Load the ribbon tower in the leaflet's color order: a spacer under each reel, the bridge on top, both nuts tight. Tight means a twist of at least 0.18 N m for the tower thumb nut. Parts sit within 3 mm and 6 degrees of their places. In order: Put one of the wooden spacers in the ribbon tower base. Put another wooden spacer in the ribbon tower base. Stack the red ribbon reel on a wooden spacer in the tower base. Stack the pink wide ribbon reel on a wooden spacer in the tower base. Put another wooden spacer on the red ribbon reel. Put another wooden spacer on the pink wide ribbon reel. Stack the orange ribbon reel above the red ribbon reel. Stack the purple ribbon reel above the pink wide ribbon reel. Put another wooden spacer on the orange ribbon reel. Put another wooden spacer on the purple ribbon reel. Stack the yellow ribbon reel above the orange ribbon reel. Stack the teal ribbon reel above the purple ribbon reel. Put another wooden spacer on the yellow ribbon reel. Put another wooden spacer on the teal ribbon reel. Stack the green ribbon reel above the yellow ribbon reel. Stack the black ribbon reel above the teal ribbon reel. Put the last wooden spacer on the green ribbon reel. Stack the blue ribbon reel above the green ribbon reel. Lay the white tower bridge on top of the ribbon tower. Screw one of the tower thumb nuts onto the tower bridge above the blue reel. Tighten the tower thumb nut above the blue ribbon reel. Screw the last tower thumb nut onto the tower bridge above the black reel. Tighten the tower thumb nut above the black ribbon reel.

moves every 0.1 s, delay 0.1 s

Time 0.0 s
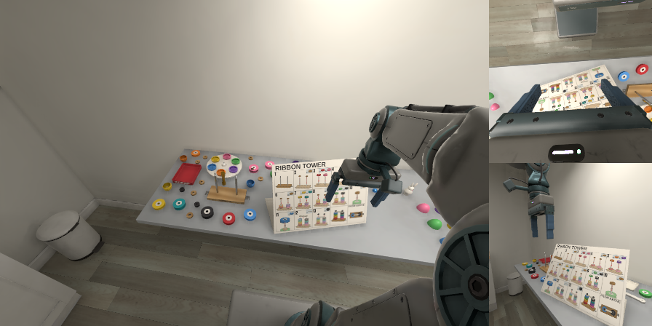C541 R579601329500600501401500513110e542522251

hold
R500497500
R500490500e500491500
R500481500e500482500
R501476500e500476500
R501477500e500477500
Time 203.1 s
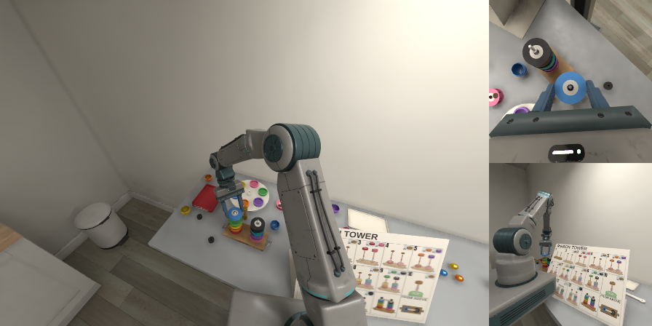C541 R495660358521589460411500454056e529555328

R501511499
R500512500
R500508501
R500505500
hold
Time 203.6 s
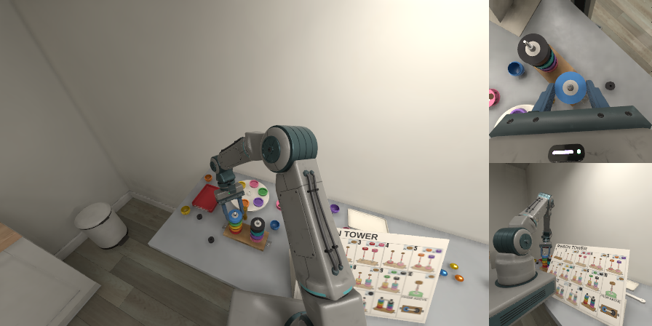C541 R495664358521589460411500454056e529557330

hold
R500500500
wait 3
R500500500500500500514
R500500500500500500512
hold
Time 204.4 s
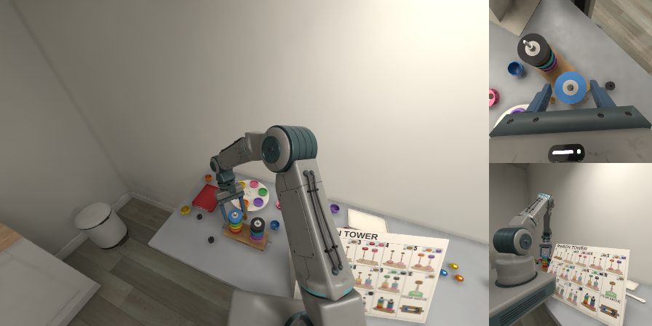C541 R495664358521589460411500454070e529557330

hold
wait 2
R500497500
R501490500
R503482499
R510476497
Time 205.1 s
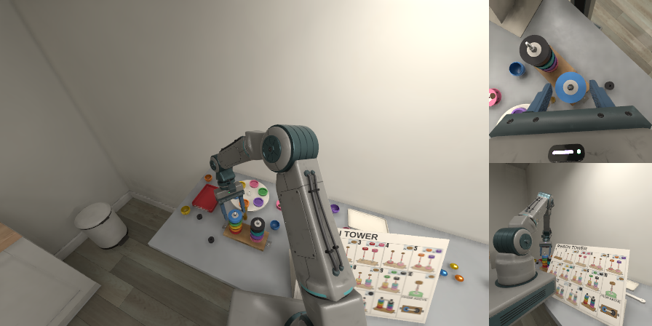C541 R495661358521589460411500454068e529556329

R520475495501499500500
R536478494502497501500
R548484492503495502500
R556490491503494502500
R557496491504493502500
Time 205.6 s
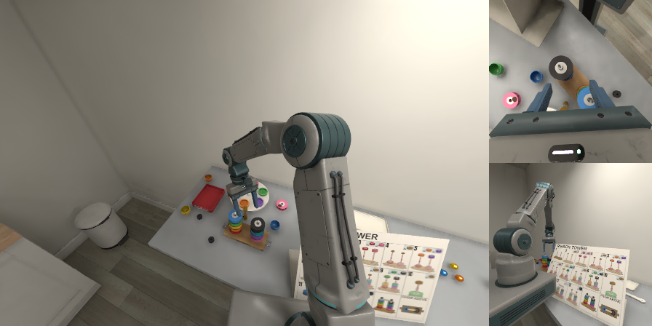C541 R511651356521591464414500450068e537546320

R557501492504493502500
R558503492504493503500
R558505492504493503500
R557507492504492503500
R556509492504492503500
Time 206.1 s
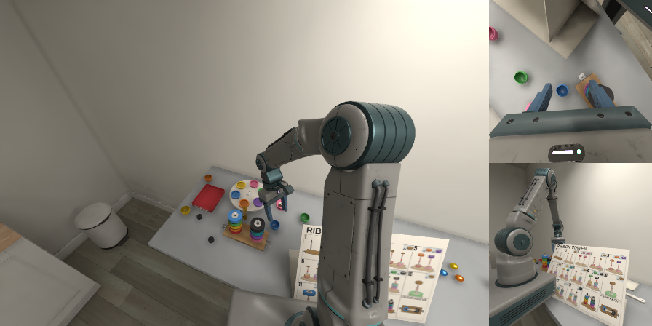C541 R538652352521594472420500440068e549536309

R557510492504492503500
R557510492504493503500
R556511492504493504500
R555512493503493504500
R556512493503492503500
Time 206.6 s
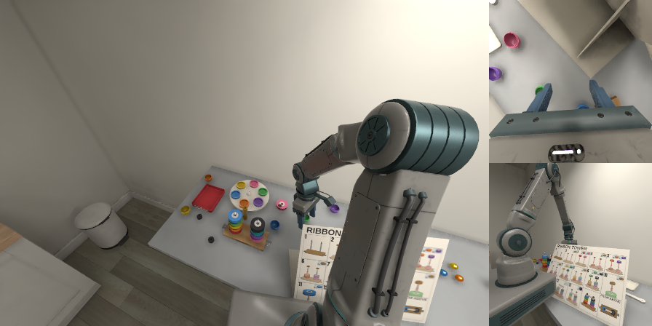C541 R569658348517597482429500429068e560533302

R556513493504492503500
R555513493504493504500
R555514493504493504500e535508494
R555514493503493504500
R555515493503493504500
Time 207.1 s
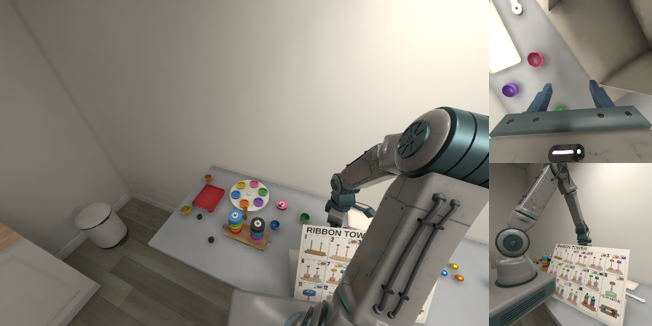C541 R598664344513599490439500420068e575536299

R554515493503493504500
R554515494504493504500
R555515493503493504500
R555516493503493504500
R554517494503493504500
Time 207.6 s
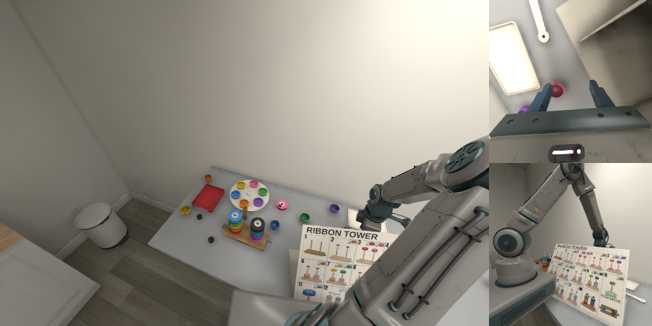C541 R626672340506600496450500414068e595543295

R554518494503493504500
R553517494502494503500
R549516495502495503500
R540514496502496502500
R528511497
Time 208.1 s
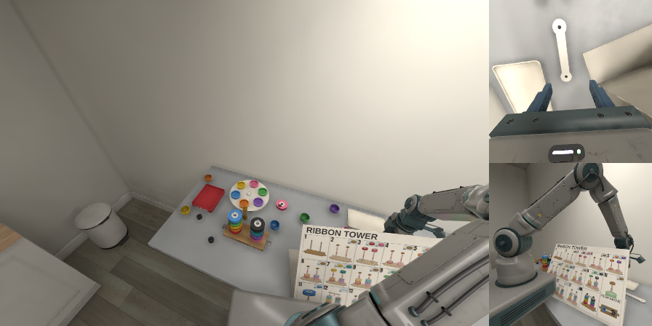C541 R652681337500600500459500409068e615557288

R517507498
hold
hold
hold
R501508500500500500464
R501517500
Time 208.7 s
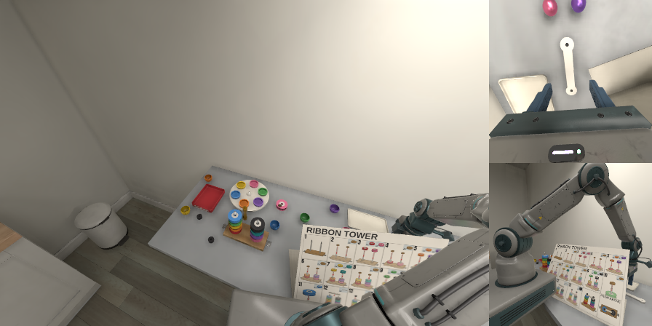C541 R658683337500600501460500408068e620563286

R501523499
R501521499
R500516500
R500511500
R500506500
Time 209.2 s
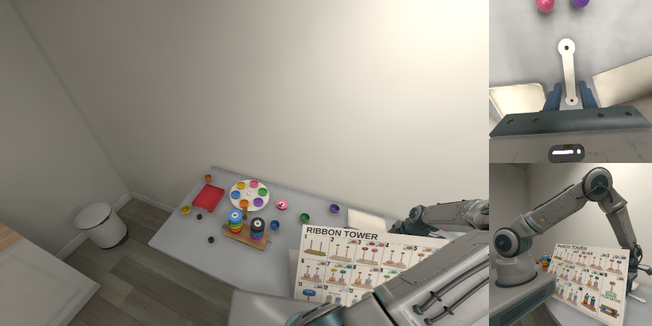C541 R658692336500600500460500408032e623568289

hold
hold
hold
R500499500500500500468
hold
hold
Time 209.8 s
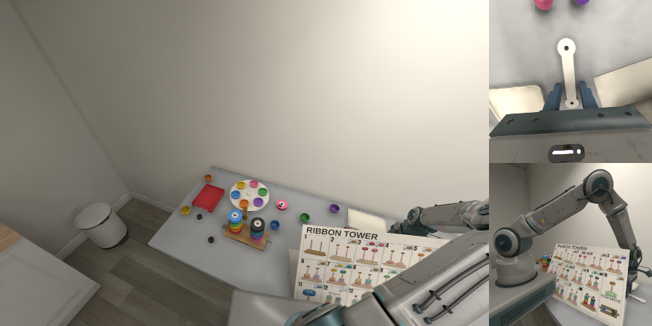C541 R658694336500600500460500408032e623569289

R500500500
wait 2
R500497500
R499492500
R491488501
R477485504
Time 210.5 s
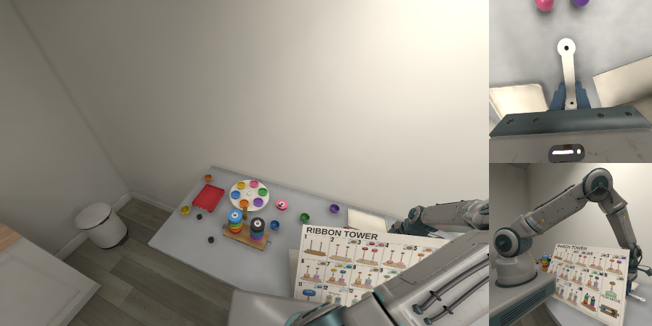C541 R658692336500600500460500408017e623568289

R462484507
R452483509499500500500
R447484510
R446484510
R445485510
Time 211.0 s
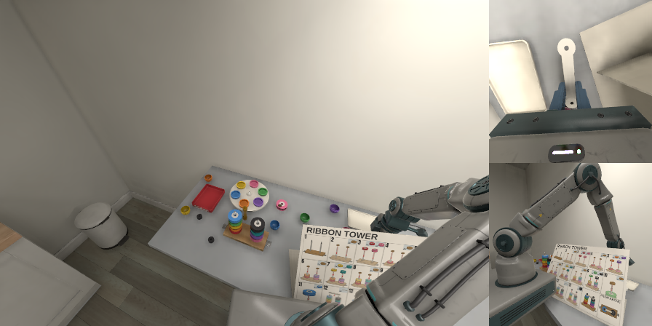C541 R640685340500600500460500408017e613557292

R445485510
R445485511
R446485511
R446486511
R446486511
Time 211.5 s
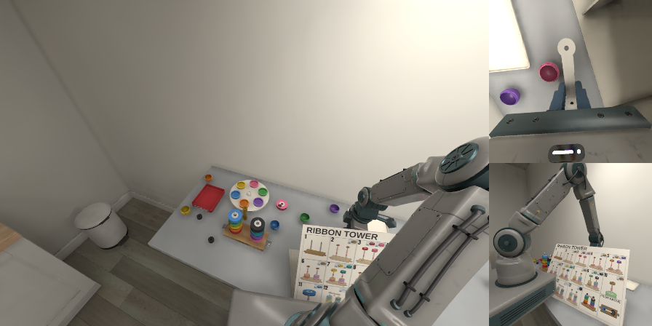C541 R609676346500600500460500408017e597546297

R446486511500499500500
R446486511
R446487511
R446487510
R446487510
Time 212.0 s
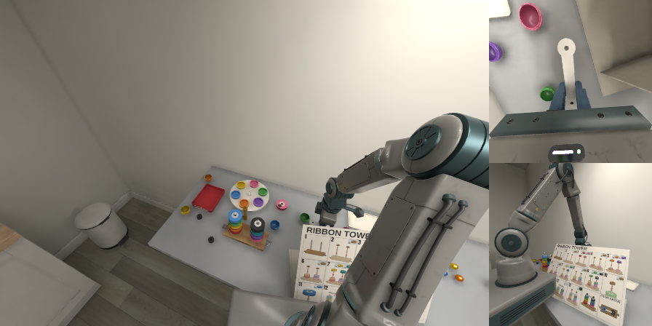C541 R582670352500600501461501408017e581539301

R445487511
R445487512
R446487512
R446487511500499500500
R446488511
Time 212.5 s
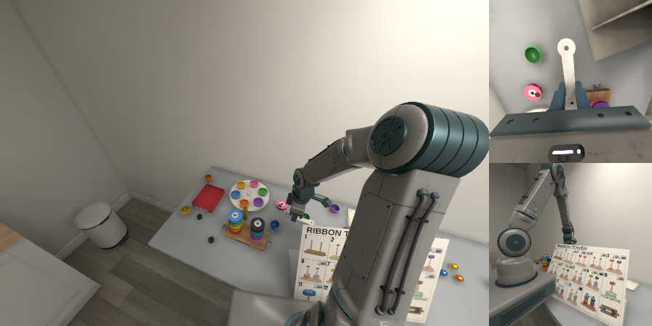C541 R554663357500600501461500408017e567535303

R446488512
R446488512
R445488511
R445489511e481505511
R447490511
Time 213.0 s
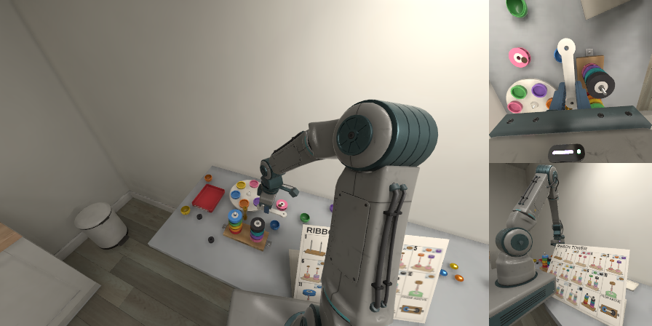C541 R526657363500600500462500408017e554535307

R452492511
R463495508
R479498504
R493500502
R499500501500500500500
